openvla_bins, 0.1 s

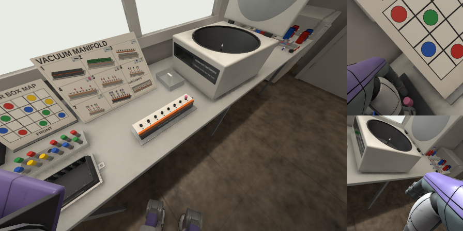R 397 -7 170, 0 58 81, 21 -79 57, 96, tips 15 -12 123, 21 106 124, 4 106 125, -13 107 122. L -740 136 461, 0 58 81, 46 72 -52, 13, tips 15 -27 125, 15 -66 126, 6 -43 74, -10 -40 66. Base. Head 12 54. Camera 1248, 0 -58 -81

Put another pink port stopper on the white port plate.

128 128 128 128 128 128 255 128 128 128 128 128 128 128 128 128 128 128 128 128 128 128 128 128 128 13 128 126 128 128 130 128 128 128 128 128 128 128 128 128 128 128 128
